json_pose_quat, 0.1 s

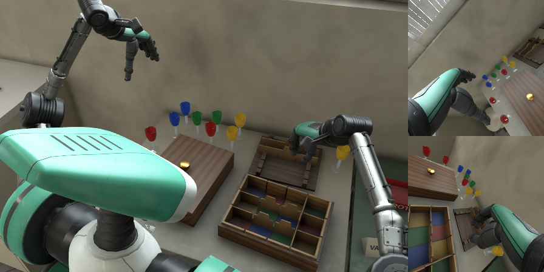R 612 -182 193, 5 7 -100, 55 83 8, 18, tips 15 30 124, 24 63 125, 6 63 126, -10 41 66, -21 39 59. L 517 265 395, 0 1 -100, -100 -1 0, 96, tips 15 12 123, 21 -106 124, 4 -106 125, -13 -107 122, -28 -104 102. Base. Camera -97 -338 880, 62 41 -66, 53 -85 -4
{"right": {"position": [0.612, -0.182, 0.193], "rotation": [0.012, 0.287, 0.957, 0.040], "gripper": 0.018, "thumb": [0.015, 0.030, 0.124], "index": [0.024, 0.063, 0.125], "middle": [0.006, 0.063, 0.126], "ring": [-0.010, 0.041, 0.066], "little": [-0.021, 0.039, 0.059]}, "left": {"position": [0.517, 0.265, 0.395], "rotation": [0.004, -0.709, 0.705, 0.001], "gripper": 0.096, "thumb": [0.015, 0.012, 0.123], "index": [0.021, -0.106, 0.124], "middle": [0.004, -0.106, 0.125], "ring": [-0.013, -0.107, 0.122], "little": [-0.028, -0.104, 0.102]}, "base": [0.000, 0.000, 0.000]}

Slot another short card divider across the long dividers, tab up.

{"right": {"position": [0.657, -0.158, 0.193], "rotation": [0.019, 0.368, 0.929, 0.040], "thumb": [0.015, 0.031, 0.124], "middle": [0.006, 0.064, 0.126]}}
